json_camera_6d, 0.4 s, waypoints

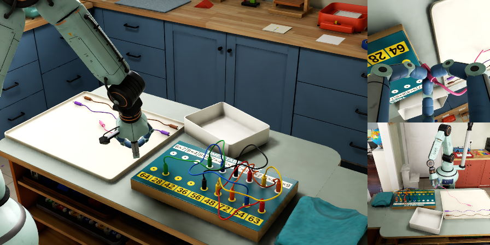R -139 73 1422, 1 62 78, -16 -77 61, 10, tips 0 -12 129, 13 4 131, -12 5 131. Base. Camera 1669, -2 -87 -49
{"arm": {"position": [-0.139, 0.073, 1.422], "rotation": [-0.986, 0.138, -0.091, -0.164, -0.773, 0.613], "gripper": 0.010, "thumb": [0.000, -0.012, 0.129], "index": [0.013, 0.004, 0.131], "middle": [-0.012, 0.005, 0.131]}, "base": [0.000, 0.000, 0.000]}

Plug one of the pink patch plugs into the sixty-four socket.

{"arm": {"position": [-0.121, 0.102, 1.393], "rotation": [-0.999, 0.023, 0.023, -0.014, -0.939, 0.344], "gripper": 0.000, "thumb": [0.000, -0.011, 0.129], "index": [0.005, 0.002, 0.125], "middle": [-0.005, 0.003, 0.125]}, "base": [0.000, 0.000, 0.000]}
